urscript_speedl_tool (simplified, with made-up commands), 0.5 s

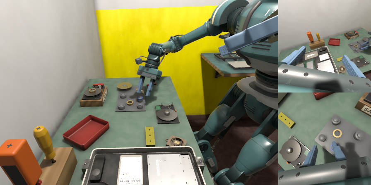R 8 391 701, -32 87 -38, -76 0 65, 44. L 162 80 306, -87 46 18, 35 33 87, 110. Base. Camera 461, -2 49 87, 100 3 0

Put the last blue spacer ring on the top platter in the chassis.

right: speedl(in_tool([-0.017, 0.052, 0.019, -0.07, -0.01, 0.11]), a=5)
right: rq_move(153)
left: speedl(in_tool([0.000, 0.000, 0.000, 0.00, 0.00, 0.00]), a=5)
left: rq_move(0)
set_base([0.000, 0.000, 0.000])
